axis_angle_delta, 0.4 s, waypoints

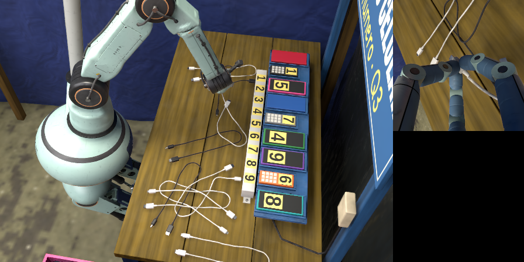R 407 131 102, 18 68 -72, 3 -73 -68, 4, tips 0 -6 143, 12 3 145, -12 3 145. Base. Camera 164 -978 1232, 8 61 -78, 99 -15 -1

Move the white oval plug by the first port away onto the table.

position: -8.8 -2.8 -1.3; rotation: -0.12 0.23 0.97 14.2; gripper: 0.0; thumb: 0.0 0.0 0.0; index: -1.0 -0.2 -0.5; middle: 1.0 -0.2 -0.5
base: 0.0 0.0 0.0
